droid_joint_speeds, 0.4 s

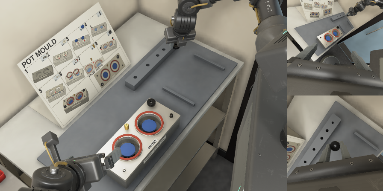R joints 91 84 -113 97 -62 -25 -15, 395 -678 955, 17 -34 -92, -89 -45 0, 30. L joints 88 36 -65 118 -62 16 -66, 459 35 1233, -4 -75 -66, -92 -24 32, 110. Torso joints 841. Base. Camera 223 426 2001, 17 -61 -78, -97 -26 -1

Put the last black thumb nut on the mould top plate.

[-0.08, -0.01, 0.06, 0.49, 0.08, -0.17, -0.28, 0.99, 0.00, 0.00, 0.00, 0.00, 0.00, 0.00, 0.00, 0.00, 0.000, 0.000, 0.000, 0.000]
